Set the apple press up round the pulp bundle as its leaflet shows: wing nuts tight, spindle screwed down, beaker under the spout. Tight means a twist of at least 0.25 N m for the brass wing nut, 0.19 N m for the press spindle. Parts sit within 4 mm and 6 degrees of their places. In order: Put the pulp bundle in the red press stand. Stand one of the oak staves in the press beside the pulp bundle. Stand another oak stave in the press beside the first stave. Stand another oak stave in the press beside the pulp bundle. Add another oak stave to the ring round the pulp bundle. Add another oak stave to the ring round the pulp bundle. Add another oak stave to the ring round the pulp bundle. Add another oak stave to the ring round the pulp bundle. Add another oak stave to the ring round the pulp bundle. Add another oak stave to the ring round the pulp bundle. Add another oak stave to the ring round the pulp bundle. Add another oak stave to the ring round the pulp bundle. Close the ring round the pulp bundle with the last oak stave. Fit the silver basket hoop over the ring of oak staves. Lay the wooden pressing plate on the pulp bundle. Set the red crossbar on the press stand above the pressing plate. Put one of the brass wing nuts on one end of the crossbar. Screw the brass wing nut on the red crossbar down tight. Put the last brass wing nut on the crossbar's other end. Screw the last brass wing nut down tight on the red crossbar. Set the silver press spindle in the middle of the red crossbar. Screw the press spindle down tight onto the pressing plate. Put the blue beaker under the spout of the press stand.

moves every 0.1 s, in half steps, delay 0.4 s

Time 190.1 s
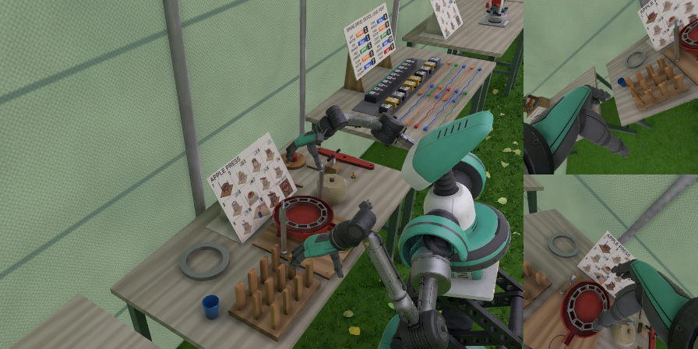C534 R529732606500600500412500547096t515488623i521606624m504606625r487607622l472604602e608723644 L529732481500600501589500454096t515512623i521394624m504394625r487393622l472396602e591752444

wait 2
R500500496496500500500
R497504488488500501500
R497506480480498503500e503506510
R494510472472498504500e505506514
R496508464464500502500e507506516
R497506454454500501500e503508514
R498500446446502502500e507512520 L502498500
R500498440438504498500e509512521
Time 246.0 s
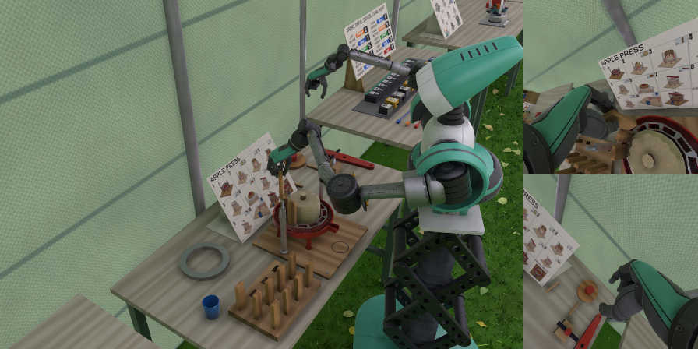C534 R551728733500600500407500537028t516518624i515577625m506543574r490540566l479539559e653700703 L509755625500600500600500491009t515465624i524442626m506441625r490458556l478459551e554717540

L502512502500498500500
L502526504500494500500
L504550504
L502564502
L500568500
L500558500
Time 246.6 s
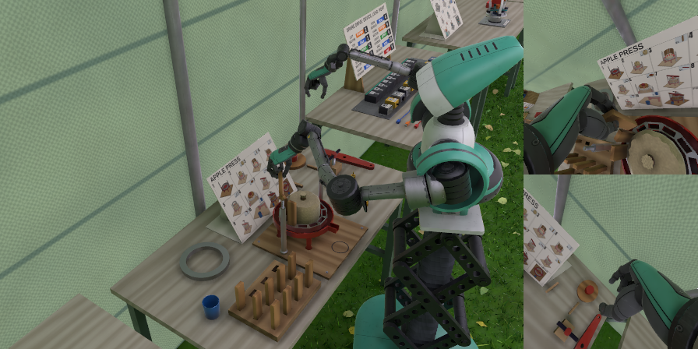C534 R551728733500600500407500537028t516518624i515577625m506543574r490540566l479539559e653699703 L509757625500600500600500491009t515465624i524442626m506441625r490458556l478459551e554718540

L500542500
L500530500
L500524500e502504498
L500524500
L500522498
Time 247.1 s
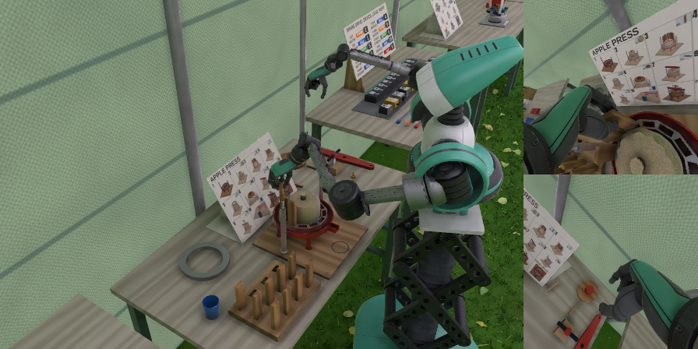C534 R551728733500600500407500537028t516518624i515577625m506543574r490540566l479539559e653699703 L509771625500600499600500494009t515465624i524442626m506441625r490458556l478459551e557724541

L502522498
L500514500
hold
hold
hold
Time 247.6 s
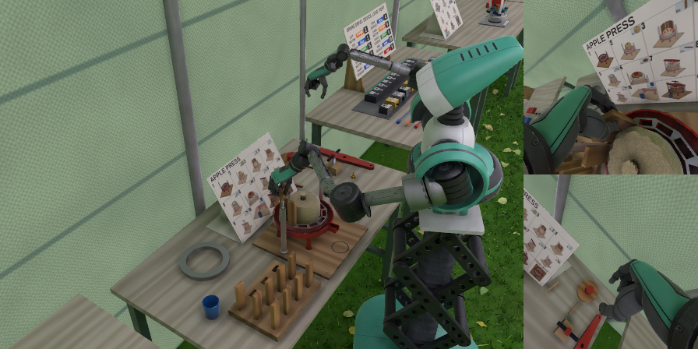C534 R551728733500600500407500537028t516518624i515577625m506543574r490540566l479539559e653700703 L509778626500600500600500494009t515465624i524442626m506441625r490458556l478459551e558726541

Lt501493498i499504499m500504499
L500502498t501500500i500501500m500501500
Lt500501500i500499500m500499500
Lt500501500i500498500m500498500
L502500500t500501500i500497500m500497500
L500494500t500502500i500497500m500497500
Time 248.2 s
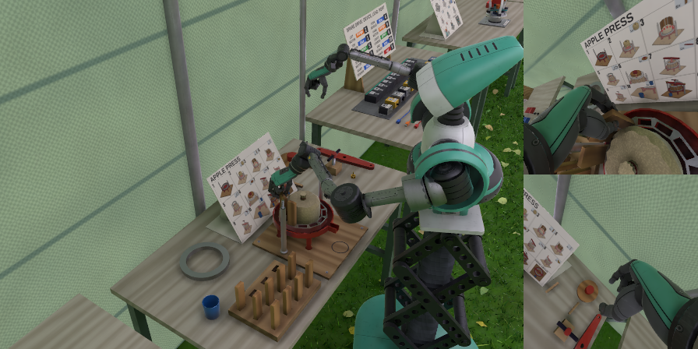C534 R551728733500600500407500537028t516518624i515577625m506543574r490540566l479539559e653700703 L509780626500600500600500494009t515466624i524442626m506441625r490458556l478459551e558727541

L500472500t500507500i500492500m500493500r500501504l500500502
L500448498l500501503
L498422494r501503504l501502506
L493408482500502500500r500501505l500501503e480462477
L483418453500508500500
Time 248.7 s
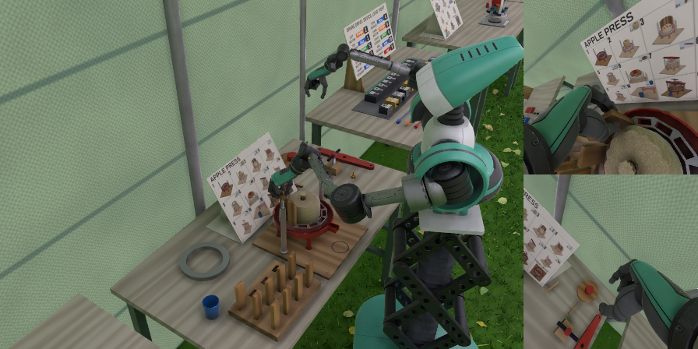C534 R551728733500600500407500537028t516518624i515577625m506543574r490540566l479539559e653700703 L509780625500600500600500494015t515468625i524439626m506438625r490458556l478459551e558727541

L471442424500512500500r500499503l500500502
L463476402500516500500r500500502
L461496396500516500500r500500502
L461512392500516498500l501500502e505502395
L461514394500516498500e509496401
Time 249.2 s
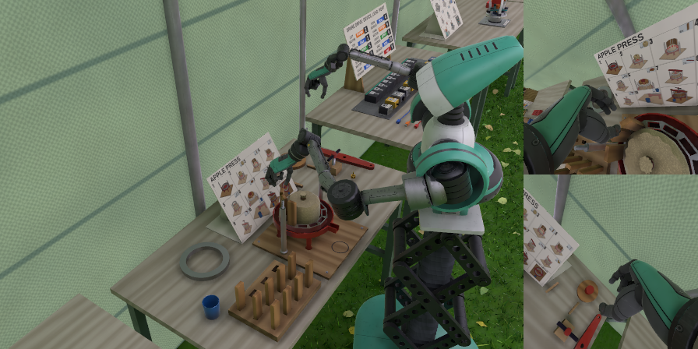C534 R551728733500600500407500537028t516518624i515577625m506543574r490540566l479539559e653699703 L508762622500600500600500491028t515475625i524432626m506432626r490460563l478460556e554721536

L461516394500518500500
L461516394500518500500
L459516393500516500500
L459516393500516500500
L459516395500516500500
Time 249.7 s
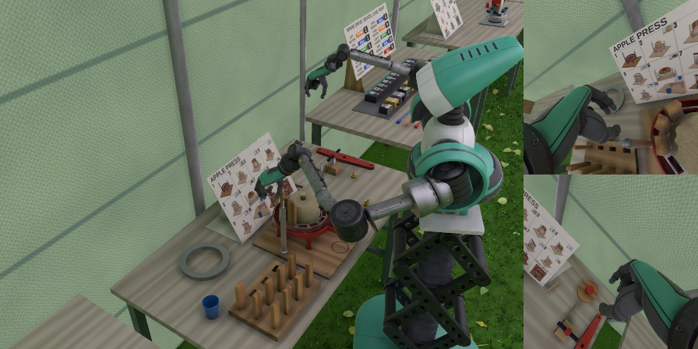C534 R551728733500600500407500537028t516518624i515577625m506543574r490540566l479539559e653699703 L498761596500600500598500478028t515475625i524432626m506432626r490460566l479460559e554720511

L459516395500516500500
L461516394500516500500e524484446
L459516393500516500500
L461520394500516500500
L461526398500516500500
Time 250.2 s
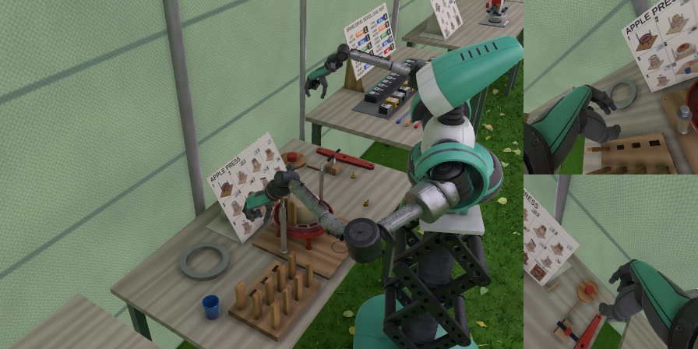C534 R551728733500600500407500537028t516518624i515577625m506543574r490540566l479539559e653699703 L488765570500600500593500464028t515475625i524432626m506432626r490460566l479460559e560720491

L463542402500516500500
L464556410500514500500
L471576428500512500500
L480590447500510500500
L490596469
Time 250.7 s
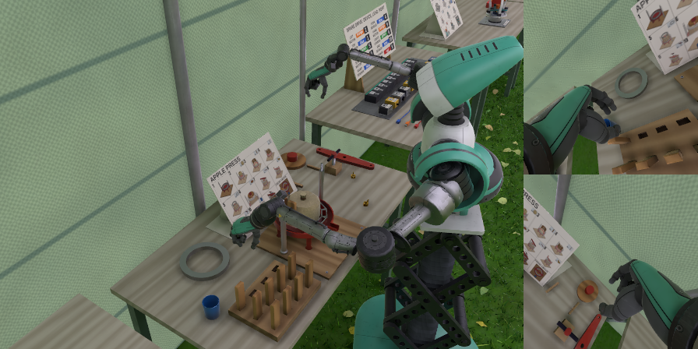C534 R551728733500600500407500537028t516518624i515577625m506543574r490540566l479539559e653699703 L478770544500600500587500451028t515475625i524432626m506432626r490460566l479460559e566718480

L495590484
L498574496
L500554500
L500530502
hold
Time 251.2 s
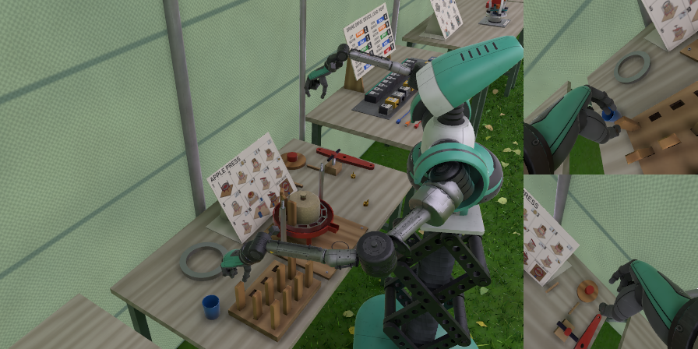C534 R551728733500600500407500537028t516518624i515577625m506543574r490540566l479539559e653699703 L471789527501600501582500443028t515475625i524432626m506432626r490460566l479460559e567724483

L500500500
hold
hold
Lt500494500i500507500m500505500
hold
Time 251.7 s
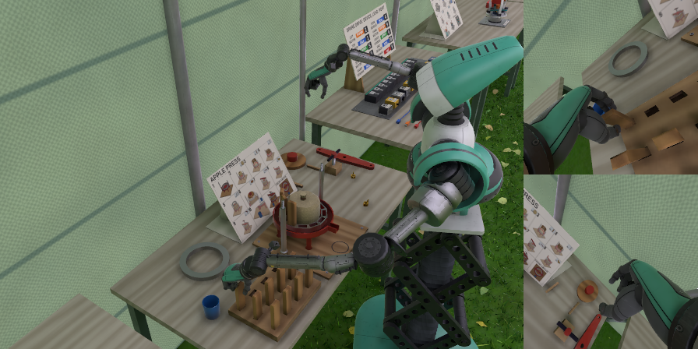C534 R551728733500600500407500537028t516518624i515577625m506543574r490540566l479539559e653699703 L471801527500600500582500443028t515475625i524432626m506432626r490460566l479460559e566729487

Li500507500m500506500
Lt500495500i500507500m500506500
Lt500495500i500507500m500506500
Lt500495500i500508499m500506500
Lt500500499i499502499m500503500
Lt501492497i499505498m500503498
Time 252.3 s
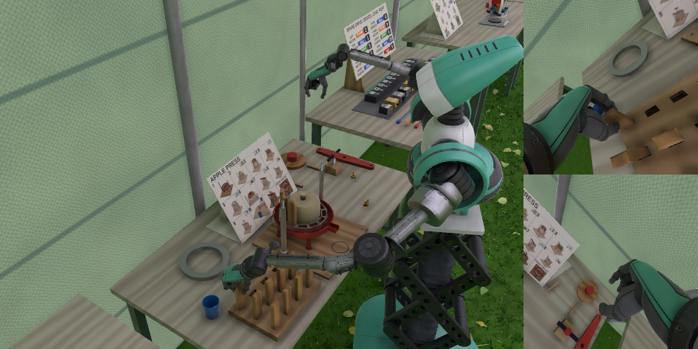C534 R551728733500600500407500537028t516518624i515577625m506543574r490540566l479539559e653699703 L471801527500600500582500443016t515469625i524439626m506437626r490460566l479460559e566729487

Lt502485495i498506497m500504497r500500497l500500498
Lt502481494i498509497m500506496
Lr500500497l501500497
Lt502484495r500500497
L500488500r500500497l501499498
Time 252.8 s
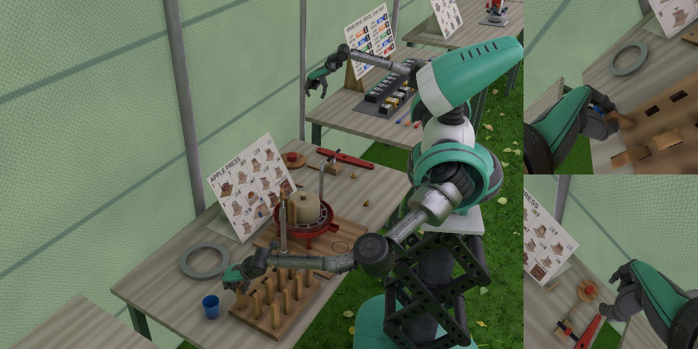C534 R551728733500600500407500537028t516518624i515577625m506543574r490540566l479539559e653699703 L471801527500600500582500443010t515468624i524443626m506442626r490460566l479460559e566729487

L500466500r500500497l500500498e499480484
L500440502
L505420508r500499497l500500498
L510412523
L519408543
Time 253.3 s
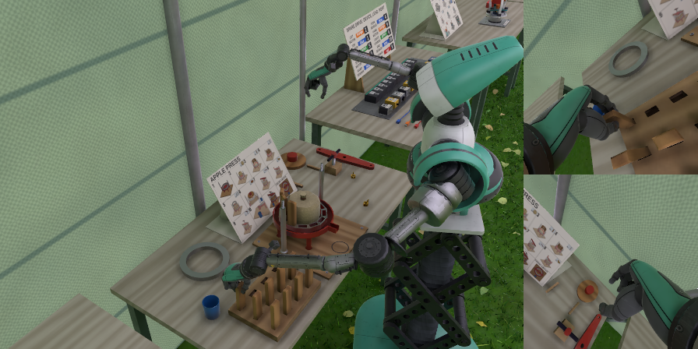C534 R551728733500600500407500537028t516518624i515577625m506543574r490540566l479539559e653699703 L471800527500600500582500443009t515467624i524443626m507442625r490460561l479460555e566729487

L527416566r500499498l500499498
L532430584
L537444596
L539452600r499499499l500499499e483488517
L539456600e480488523
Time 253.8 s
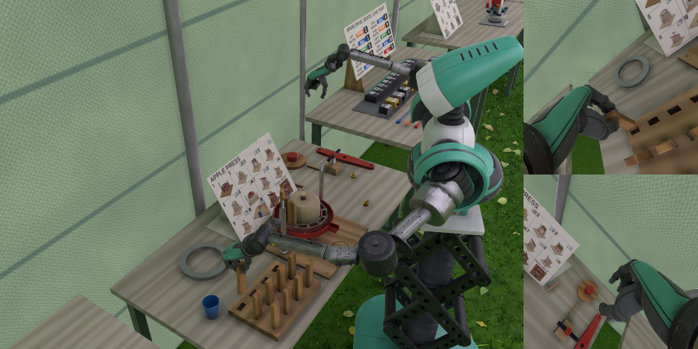C534 R551728733500600500407500537028t516518624i515577625m506543574r490540566l479539559e653700703 L472782531500600500582500443009t515467624i524443626m507442625r490460558l479460553e567721481

L537456602
L539456602
L539456602
L539456600
L537456602500502500500
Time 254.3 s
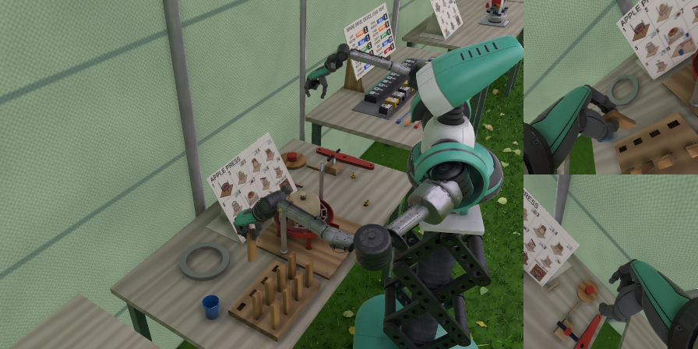C534 R551728733500600500407500537028t516518624i515577625m506543574r490540566l479539559e653699703 L482766557500600500582500443009t515467624i524443626m507442625r490458556l478458551e564718483

L539456602e472486558
L539456600
L539454600
L537456600
L537456602
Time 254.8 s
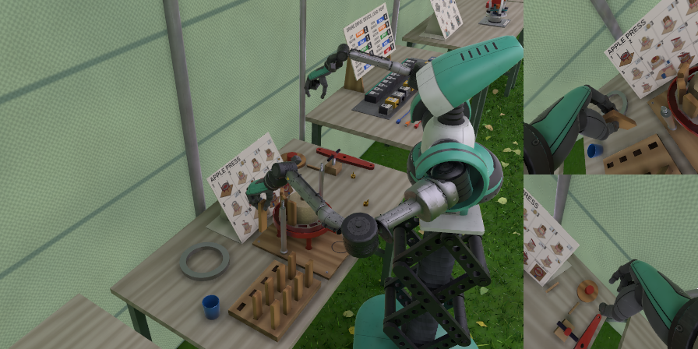C534 R551728733500600500407500537028t516518624i515577625m506543574r490540566l479539559e653699703 L492756582500600500582500443009t515467624i524443626m507442625r490458556l478458551e558717494

L539456602
L539456602e488472585
L539458602500500502500
L539474598
L537498594
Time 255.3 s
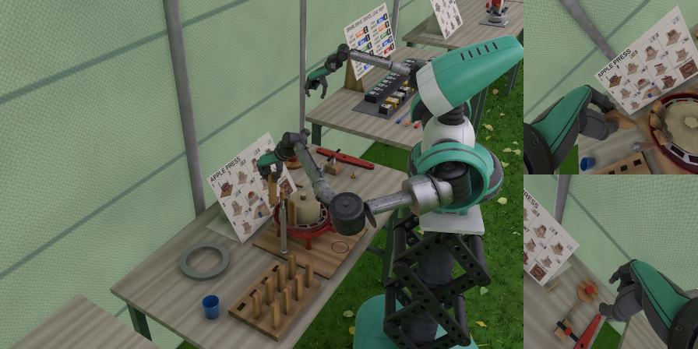C534 R551728733500600500407500537028t516518624i515577625m506543574r490540566l479539559e653699703 L501745607500600500582500442009t515467624i524443626m507442625r490458556l478458551e552713512

L527534572
L517568545
L507586518
L502574502e506530498
L500548498e502516498
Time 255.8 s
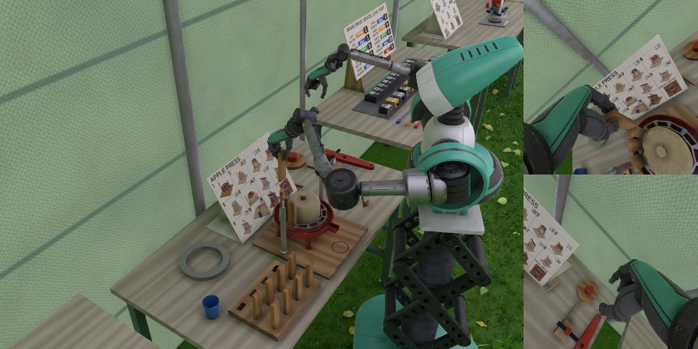C534 R551728733500600500407500537028t516518624i515577625m506543574r490540566l479539559e653699703 L511739632500600500582500442009t515467624i524443626m507442625r490458556l478458551e551708534

L500522498
hold
hold
hold
hold
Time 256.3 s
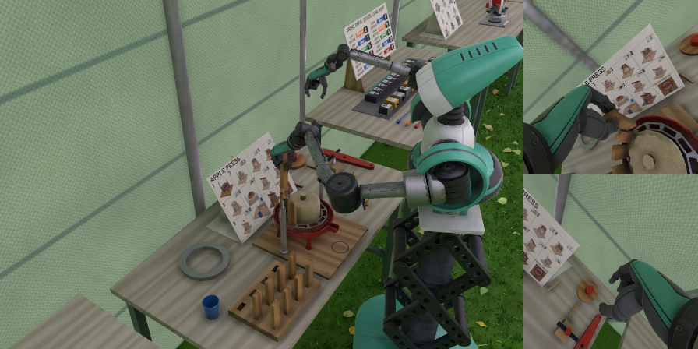C534 R551728733500600500407500537028t516518624i515577625m506543574r490540566l479539559e653699703 L512756635499600500582500442009t515467624i524443626m507442625r490458556l478458551e553715538

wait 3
L500498500
hold
Lt503484495m499506498r500499500
hold
hold
L502510500500498496500
L504524502502496494500
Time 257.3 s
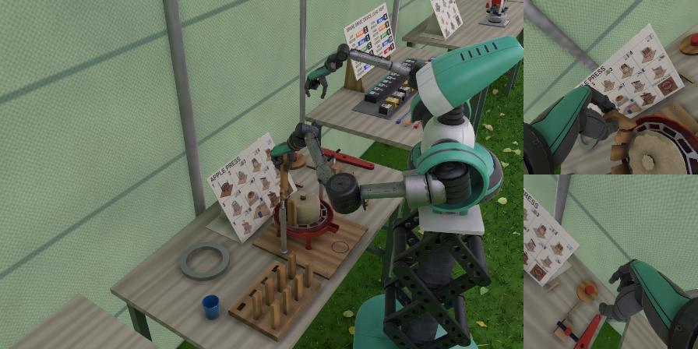C534 R551728733500600500407500537028t516518624i515577625m506543574r490540566l479539559e653699703 L512756635499600500582501442009t515467624i524443626m507442625r490458556l478458551e553715538

L504550502502496496500
L502568500
L502572500
L502560500
L500542500
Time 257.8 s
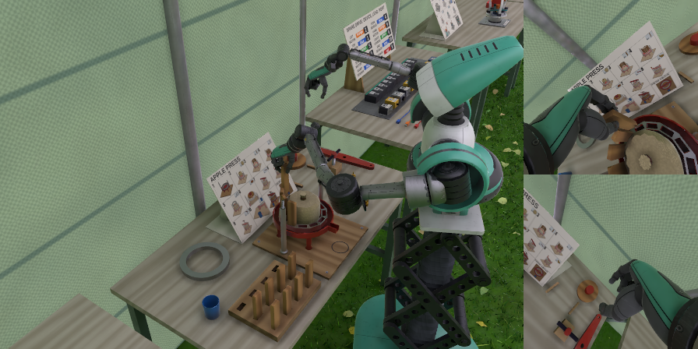C534 R551728733500600500407500537028t516518624i515577625m506543574r490540566l479539559e653699703 L513759636502600500583499444009t515467624i524443626m506442625r490457556l478458551e553716538

L500530498
L500524498
L500524500
L500524500e502502502
L500522500
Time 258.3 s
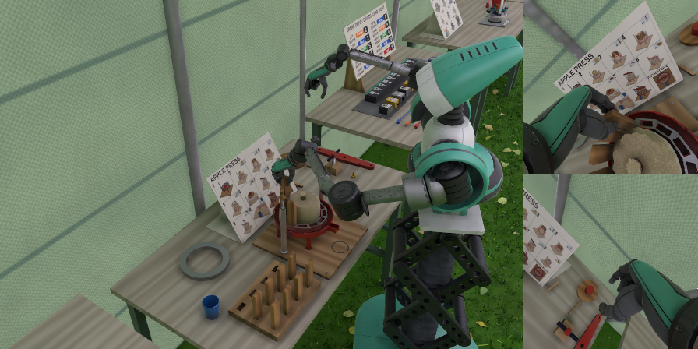C534 R551728733500600500407500537028t516518624i515577625m506543574r490540566l479539559e653700703 L513774636502600501583499444009t515467624i524443626m506442625r490457556l478458551e556723539

L500512500
L502506500
hold
hold
hold
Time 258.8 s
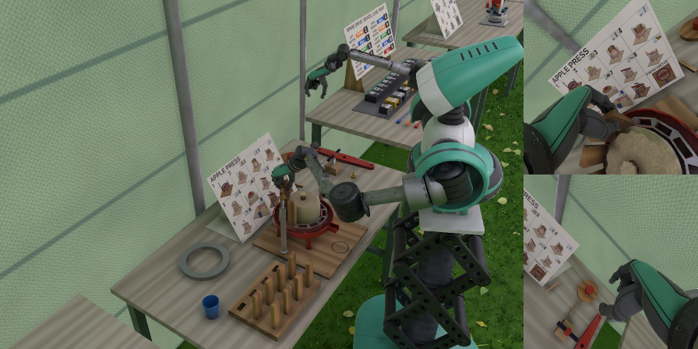C534 R551728733500600500407500537028t516518624i515577625m506543574r490540566l479539559e653699703 L513779636502600501583499444009t515467624i524443626m506442625r490457556l478458551e557724539

Lt501492498i499504499m500503499
L500502500t501500500i500501500m500501500
Lt500501500i500499500m500499500
L500500500t500501500i500498500m500498500
L500498500t500501500i500497500m500497500
L500492500t500502500i500497500m500497500
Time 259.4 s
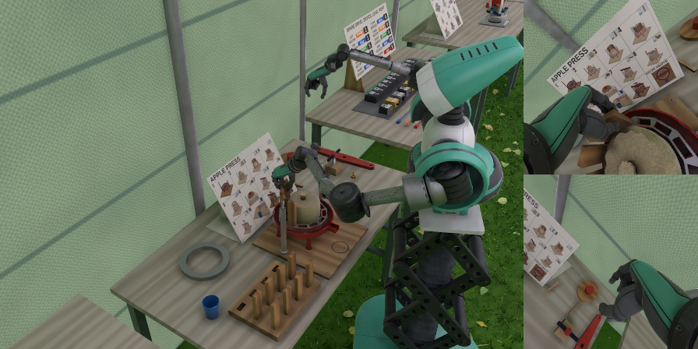C534 R551728733500600500407500537028t516518624i515577625m506543574r490540566l479539559e653699703 L513780636502600501583499444010t515467624i524442626m506442626r490457556l478458551e557725539

L500474500t500508500i500490500m500492500r500500503l500501503
L500450498t500506500i500491499r500501504
L499420492i500494499r500502507l501502506
L501404480l501501503
L501410452r500500503
L503430422r500500502l500500502e481474421
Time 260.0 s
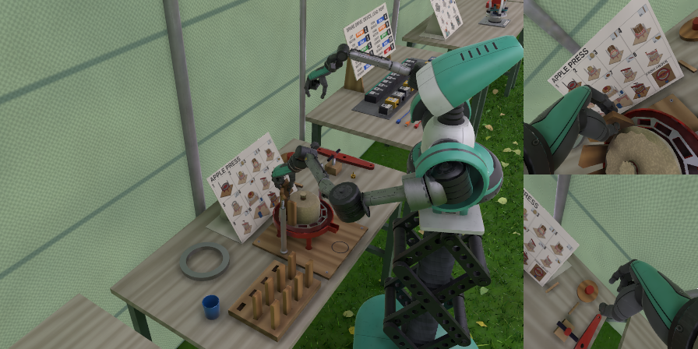C534 R551728733500600500407500537028t516518624i515577625m506543574r490540566l479539559e653699703 L513778636502600501583499444019t515471625i524437626m506437626r490457557l478458551e557724539

L503456398t500499500r500500502
L504478387
L504494383r500500502l500500501
L504500383498502500500
L504506383l501500501e525496390
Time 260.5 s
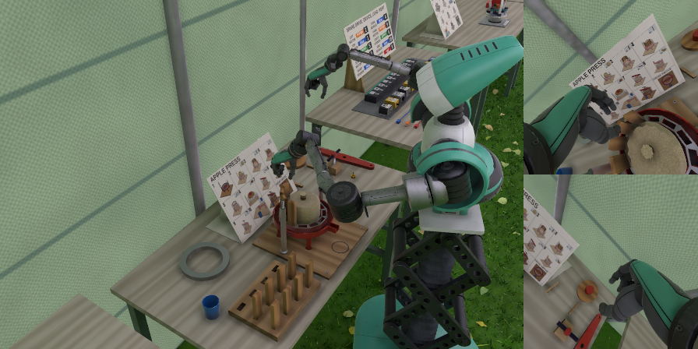C534 R551728733500600500407500537028t516518624i515577625m506543574r490540566l479539559e653699703 L513758627501600501583500444029t515475625i524431625m506432626r490459563l478460556e552718529

L504514383
L504522385l501501501
L504532387
L505546395
L505558401498502500500
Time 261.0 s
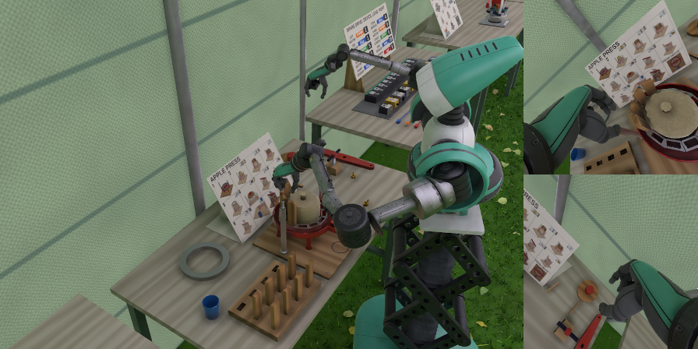C534 R551728733500600500407500537028t516518624i515577625m506543574r490540566l479539559e653699703 L514756599500600501583500444028t515474625i524431625m506432626r490459566l478460559e555718502

L504574416
L503586430e543502453
L503600450
L502604466
L501602482
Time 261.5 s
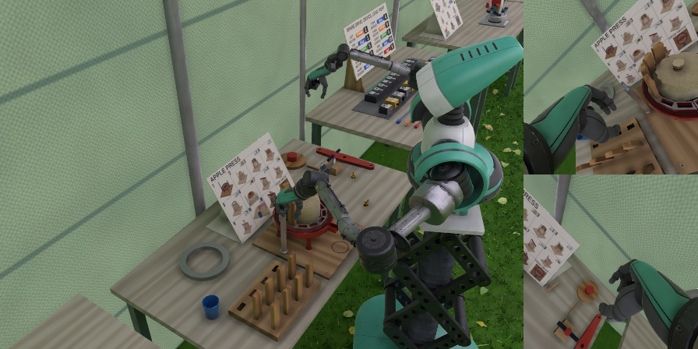C534 R551728733500600500407500537028t516518624i515577625m506543574r490540566l479539559e653700703 L515765572500600500582500443028t515474625i524431625m506432626r490459566l479461560e567718479

L501592492
L502574498
L502556500
L500530500
L500512500
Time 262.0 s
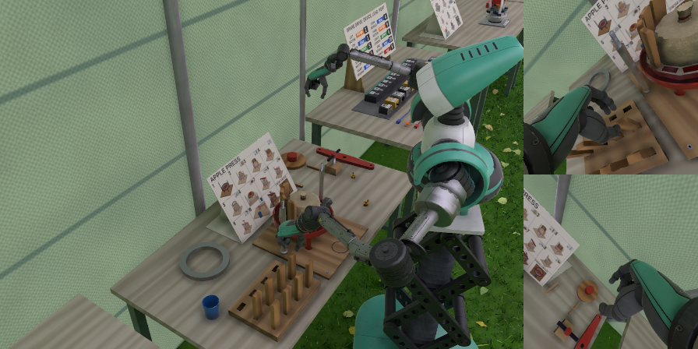C534 R551728733500600500407500537028t516518624i515577625m506543574r490540566l479539559e653699703 L515789560500600500582499443028t515474625i524431625m506432626r490459566l479461560e574722472

hold
hold
L500498500
Lt500494500i500505500m500506500
hold
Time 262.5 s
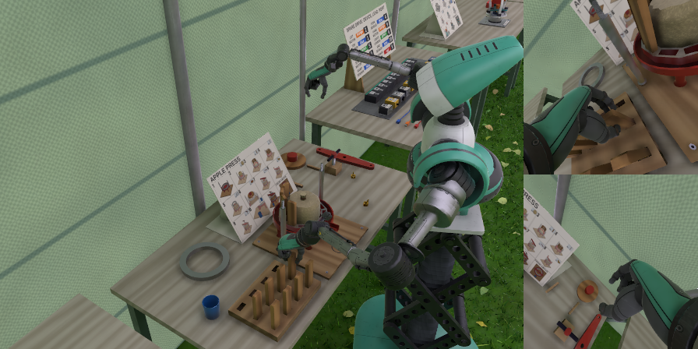C534 R551728733500600500407500537028t516518624i515577625m506543574r490540566l479539559e653699703 L515801560500600500582500443028t515474625i524431625m506432626r490459566l479461560e575727475

Lt500494500i500505500m500506500
Lt500495500i500505500m500506500
Lt500495500i500505500m500506500
Lt500495500i500506500m500506500
Lt500500499i500506500m500501499
Lt500495498i499502499m500503498
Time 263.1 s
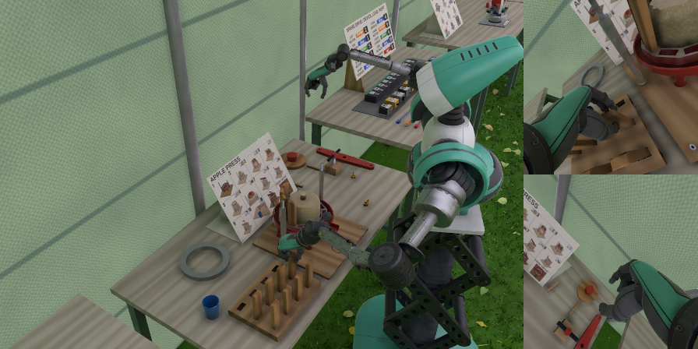C534 R551728733500600500407500537028t516518624i515577625m506543574r490540566l479539559e653699703 L515801560500600500582500443016t515468625i524437625m506438626r490459566l479461560e575727475

Lt501488496i499503498m500505497r500500498l500500498
Lt502482495i499504498m500508497r500500497
Lt502482495i499506498l501500497
Lt502484495i499507498r500500497
L500488500i498508497m499509496r500500497l501499497
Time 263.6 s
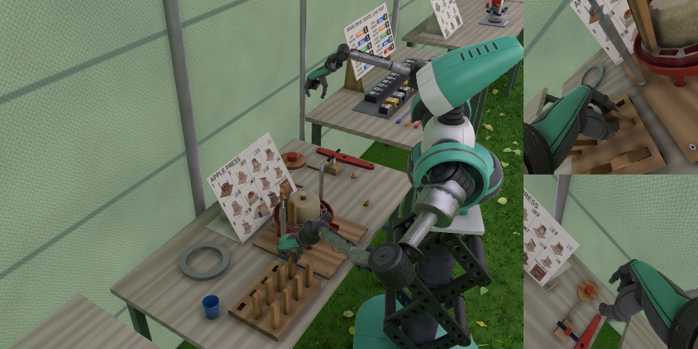C534 R551728733500600500407500537028t516518624i515577625m506543574r490540566l479539559e653699703 L515801560500600500582500443011t515468625i524442626m506442626r490459566l479461560e575727475

L500468500
L500442502r500500497l500500498
L504422506l500500498e495466486
L511408519500504500500
L521406537500508500500r500499497l500499498
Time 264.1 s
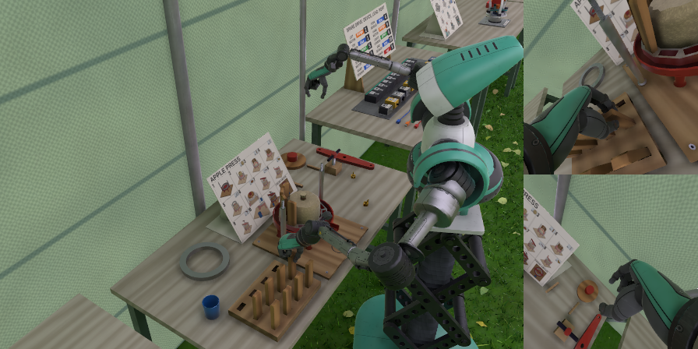C534 R551728733500600500407500537028t516518624i515577625m506543574r490540566l479539559e653699703 L515800560500600500582500443009t515465625i524441625m506441626r490460562l479460555e575726475

L530412558500512498500
L537422572500514498500
L538432584500516500500
L536440590500516500500t501485495r500499499l500499499
L531444594500518500500e452498563
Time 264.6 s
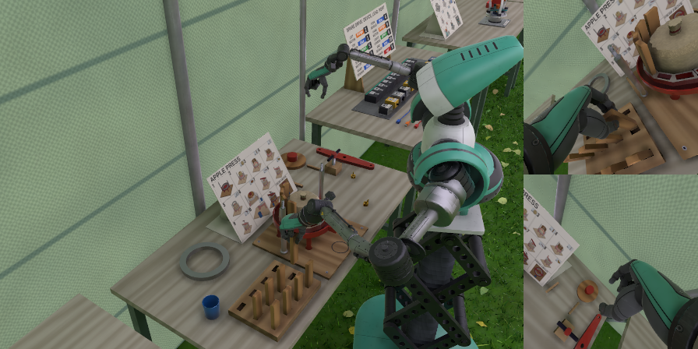C534 R551728733500600500407500537028t516518624i515577625m506543574r490540566l479539559e653699703 L518779565500600500580500440009t515465625i523441625m506441626r490459558l479460552e573720473

L525444595500518500500e451492572
L519444597500518500500r499499499e453490577
L515444597502518500500e458490583
L507442598502518500500e462484589
L501442598500518500500
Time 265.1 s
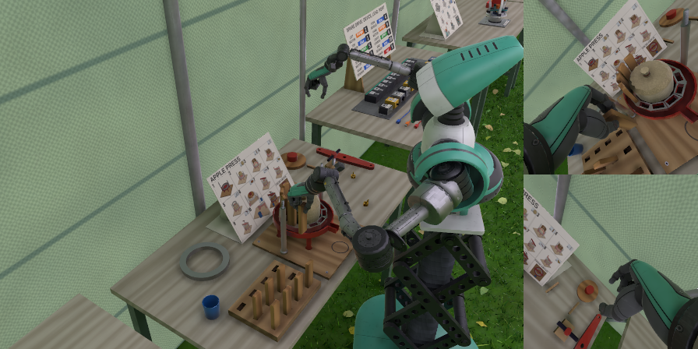C534 R551728733500600500407500537028t516518624i515577625m506543574r490540566l479539559e653699703 L527764586500600500571500429009t515465625i523441625m506441626r490458557l478459551e564720484

L495442599500518500500
L489444599502518500500
L481446598502516500500
L475448598502516502500
L472466594502516502500
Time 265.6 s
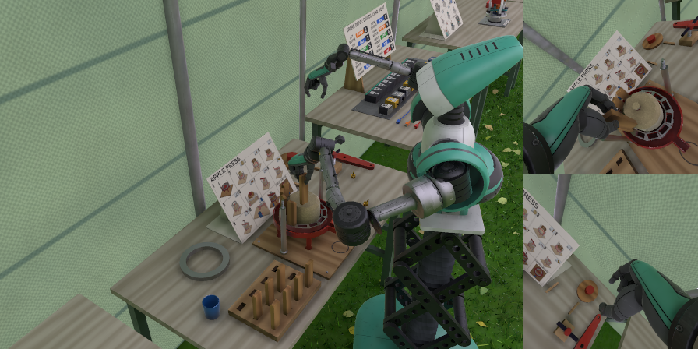C534 R551728733500600500407500537028t516518624i515577625m506543574r490540566l479539559e653699703 L529749611500600500559499419009t515465625i523441625m506441626r490457556l478458551e554716505

L470492586502516502500
L472530566502512502500
L481566539502506502500e510520533
L491582515
L496574500
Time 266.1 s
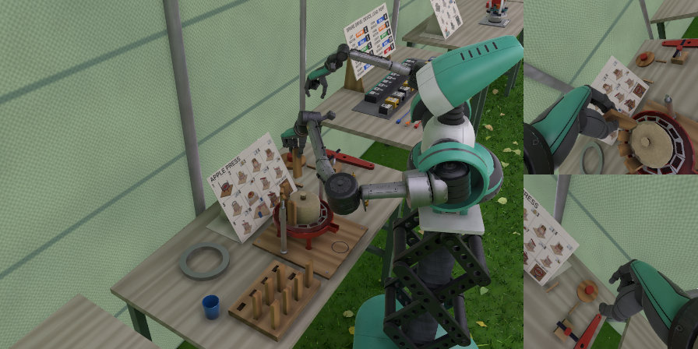C534 R551728733500600500407500537028t516518624i515577625m506543574r490540566l479539559e653699703 L524739635501600500546499411009t515465625i523441625m506441626r490457556l478458551e551709530

L498550496
L500524498500500500500
hold
hold
hold
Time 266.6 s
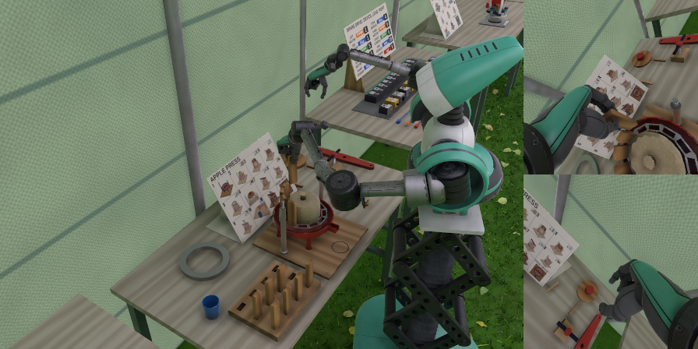C534 R551728733500600500407500537028t516518624i515577625m506543574r490540566l479539559e653699703 L521753643500600500542500409009t515465625i523441625m506441626r490457556l478458551e553714539

L500510496500502502500
L500526496
L500552496500502500500
L500570498t500485495i499507498
L500572500
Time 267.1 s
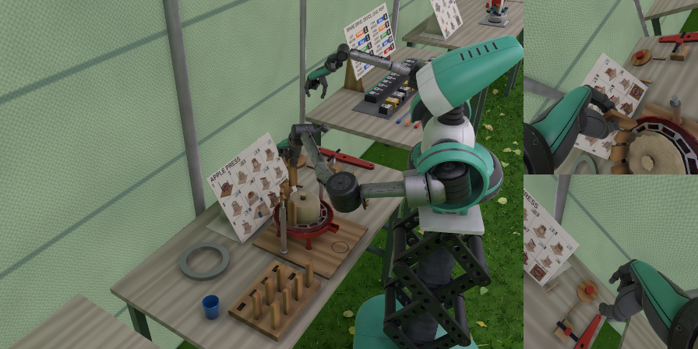C534 R551728733500600500407500537028t516518624i515577625m506543574r490540566l479539559e653699703 L521755643500600500542500409009t515465625i523441625m506441626r490457556l478458551e553715539

L500562500
L500544500
L502530500
L502522500
L500522500e502502500
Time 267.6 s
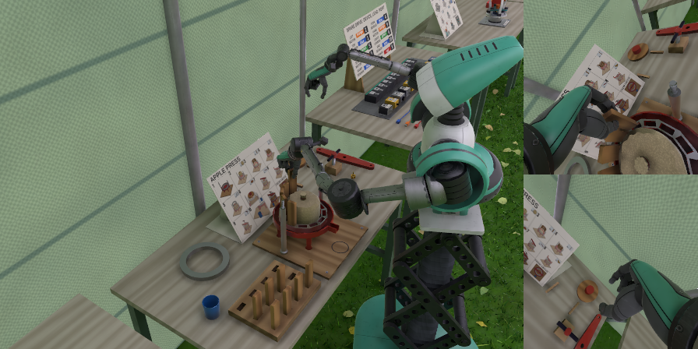C534 R551728733500600500407500537028t516518624i515577625m506543574r490540566l479539559e653699703 L521768642500600500541500409009t515465624i524441626m506441626r490457556l478458551e555721539

L500524500
L500522500
L500514500
hold
L500500498
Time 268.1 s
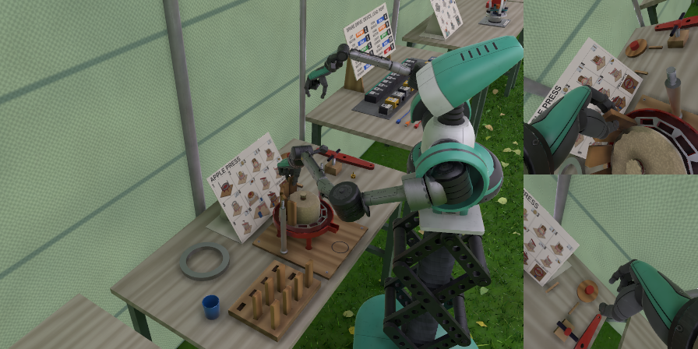C534 R551728733500600500407500537028t516518624i515577625m506543574r490540566l479539559e653699703 L521777642500600500541500409009t515465624i524441626m506441626r490457556l478458551e557724539

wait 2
L500500500t500492498i500504499m500505498
L500502500t499500500i500501500m500501500
Lt500501500i500499500m500499500
L500500500t500501500i500498500m500498500
Lt500501500i500497500m500497500
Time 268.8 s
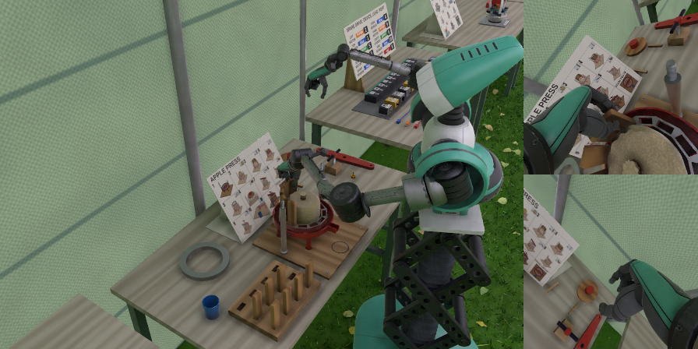C534 R551728733500600500407500537028t516518624i515577625m506543574r490540566l479539559e653699703 L521780642500600500541500409009t515465624i524441626m506441626r490457556l478458551e557725540

L500492500t500502500i500497500m500497500
L500472500t500508500i500492500m500492500r500500503l500501503
L502448498i500494499m500493499r500501504
L503422490t501505499m500495499r500502507l501502506
L506408476500498500500i500499500
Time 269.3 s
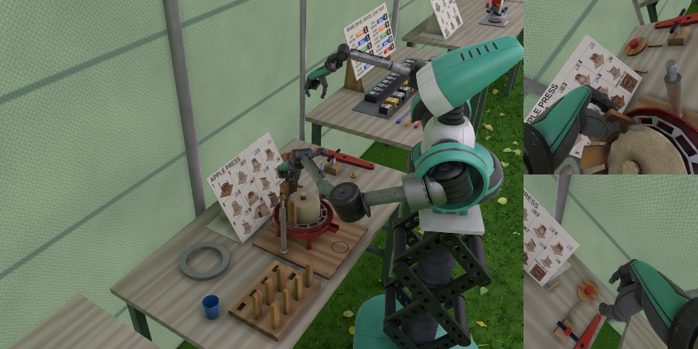C534 R551728733500600500407500537028t516518624i515577625m506543574r490540566l479539559e653699703 L521780642500600500541500409014t514467625i524439626m506439626r490457556l478458551e557725540

L512422443500492500500r500499503l500500503
L520452412500486500500r500500502l500500502e484486409
L519488390500484498500r500500502l500500502
L516508385500484498500
L510522383498482498500
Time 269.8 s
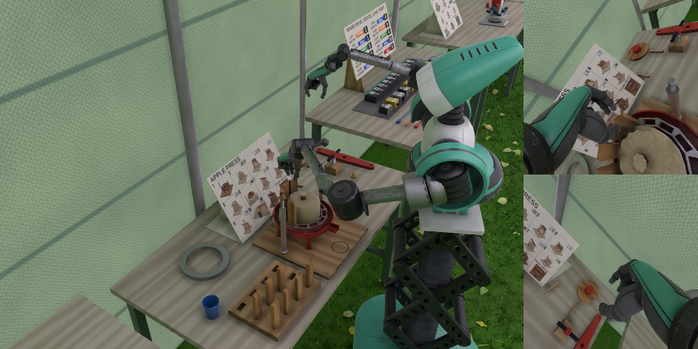C534 R551728733500600500407500537028t516518624i515577625m506543574r490540566l479539559e653699703 L521766640500600500542500409028t515475624i524432625m506431625r490459563l479461556e554720536

L506524385498482498500r500501501
L500526386498482498500e529502396
L494526384498482498500e535498397
L488528383498482498500e539492403
L482526385500482498500
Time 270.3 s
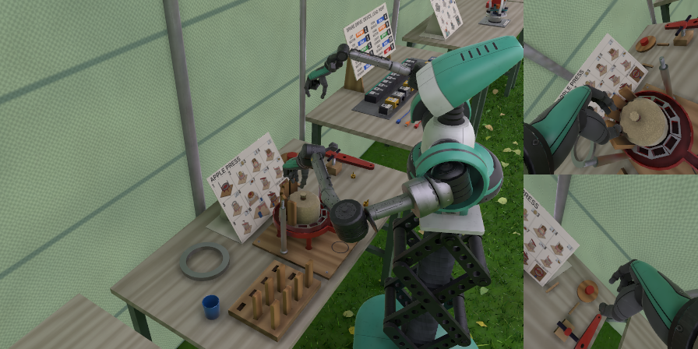C534 R551728733500600500407500537028t516518624i515577625m506543574r490540566l479539559e653699703 L525762615499600501553501415028t515475624i524432625m506431625r490459565l478461559e554721511

L474524388500482500500
L468524390498482500500
L463524392498482500500
L459526395500482500500
L453530397500484500500
